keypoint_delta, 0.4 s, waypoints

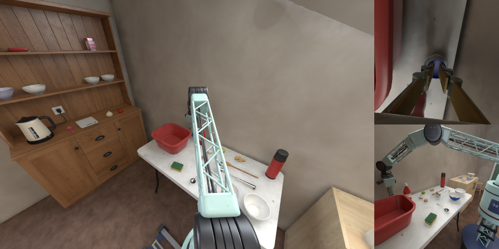R 62 819 1168, 4 100 5, 61 -7 79, 22. Base. Camera 1633, 0 53 85, 100 0 0

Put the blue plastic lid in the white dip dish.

R500513500503499503497500496 B500500500
